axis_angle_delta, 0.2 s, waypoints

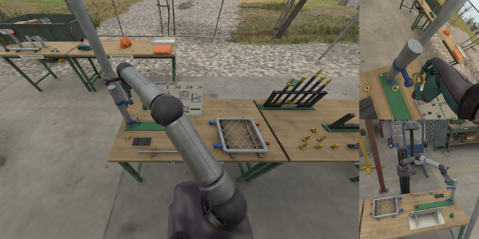R 638 486 1120, -1 0 -100, 81 58 0, 17, tips 17 24 107, 17 68 108, 6 44 64, -10 43 57, -22 41 52. Base. Head 0 50. Camera 20 156 1611, 64 0 -77, 0 -100 0

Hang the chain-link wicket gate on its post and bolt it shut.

position: 0.0 0.1 0.0; rotation: 0.90 0.43 0.00 2.5; gripper: 1.3; thumb: -0.1 0.2 -0.2; index: 0.0 -0.4 -0.2; middle: 0.0 0.1 0.0; ring: 0.0 0.0 0.0; little: 0.0 0.0 0.0
base: 0.0 0.0 0.0
head: 0.1 0.1
